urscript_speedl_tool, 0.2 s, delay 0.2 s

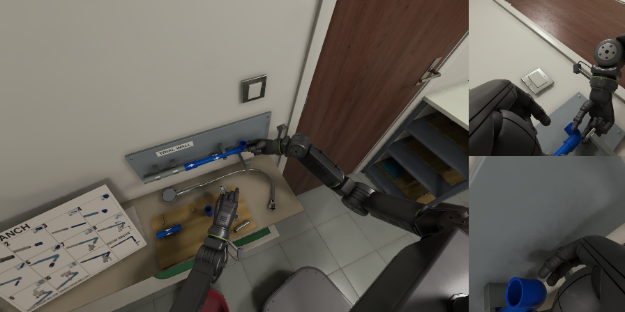R 28 649 510, -97 12 -22, -10 61 79, 36, tips 13 15 104, 20 64 105, 5 63 105, -8 33 55, -18 33 50. L -11 636 302, 19 48 86, -24 87 -43, 23, tips 13 -15 104, 12 -64 105, 6 -36 62, -9 -33 56, -18 -33 50. Base. Camera 826, -2 81 59, 100 2 0

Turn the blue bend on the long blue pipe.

speedl(in_tool([0.004, -0.001, 0.025, 0.01, 0.02, -0.01]), a=5) # right
rq_move(174) # right
set_thumb([0.000, 0.010, 0.000]) # right
set_index([0.000, -0.010, 0.000]) # right
set_middle([0.000, -0.010, 0.000]) # right
set_ring([0.000, 0.000, 0.000]) # right
set_little([0.000, 0.000, 0.000]) # right
speedl(in_tool([0.000, 0.000, 0.000, 0.00, 0.00, 0.00]), a=5) # left
rq_move(184) # left
set_thumb([0.000, 0.000, 0.000]) # left
set_index([0.000, 0.000, 0.000]) # left
set_middle([0.000, 0.000, 0.000]) # left
set_ring([0.000, 0.000, 0.000]) # left
set_little([0.000, 0.000, 0.000]) # left
set_base([0.000, 0.000, 0.00])
